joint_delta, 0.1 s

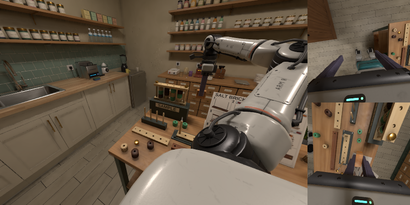R joints 48 130 -52 76 -66 99 -48, 116 -707 286, 0 -1 -100, 7 -100 1, 24. L joints 162 10 -126 68 -22 107 -135, 363 85 492, 0 0 -100, 0 -100 0, 128. Torso joints 390. Base. Head -63 29. Camera 111 -81 526, 40 -78 -48, -89 -45 0

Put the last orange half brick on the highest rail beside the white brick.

R493510521502512515511476
